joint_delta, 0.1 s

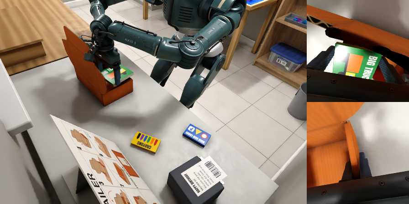R joints 67 40 -80 107 41 -77 70, 533 -147 22, 54 0 -84, -1 -100 0, 9. L joints 83 13 -75 72 79 -101 62, 530 41 111, 0 1 -100, 9 -100 -1, 99. Torso joints 264. Base. Camera 861 638 653, -49 -49 -72, -74 67 5

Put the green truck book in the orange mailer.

R496502498503489506505499 L508405495396485517446490 B500500500
